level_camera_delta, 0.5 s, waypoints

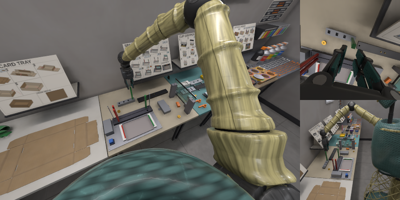R -168 540 644, 0 100 -1, 91 0 42, 28. Base. Head -11 48. Camera 761, 0 75 67, 100 0 0

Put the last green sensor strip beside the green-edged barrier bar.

R502502508501500500500 B500500499
